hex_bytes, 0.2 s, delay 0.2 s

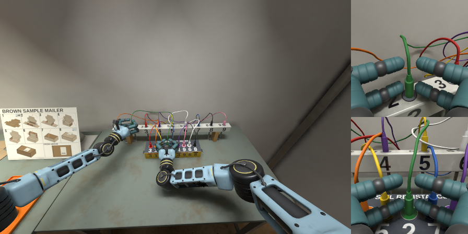R -46 500 464, -3 -3 100, 100 0 3, 12, tips 19 -15 109, 19 14 109, -19 14 108, -19 -15 109. L -252 433 552, 34 0 94, 94 2 -34, 12, tips 19 15 109, 19 -13 108, -19 -15 108, -19 15 108. Base. Camera 1394, 0 59 81, 100 0 0

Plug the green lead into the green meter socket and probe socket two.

91B7DB6DF8F978780BDA78008008008008008008007E57EF8008008008C58026A47DE78B7FADA18007EF8038008008008008008008007EB7FF800800800
